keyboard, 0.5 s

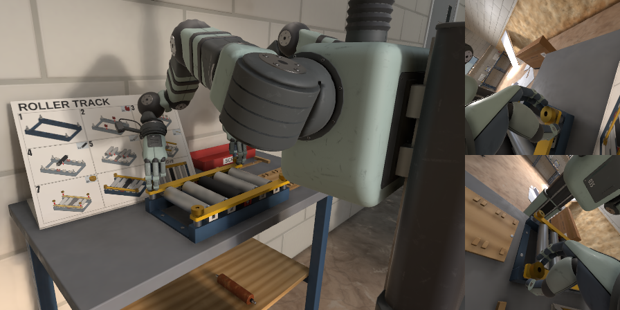R 23 298 939, 0 100 -1, 29 0 -96, 37, tips 12 15 104, 20 64 105, 6 64 106, -8 34 55. L -191 299 728, 0 100 -1, -30 1 96, 37, tips 13 -14 104, 20 -64 105, 5 -64 105, -8 -33 55. Base. Camera 375, 1 29 96, 100 -2 0

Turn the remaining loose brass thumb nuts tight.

R> a3 r1 s1 q38 x1 L> a2 s1 q38
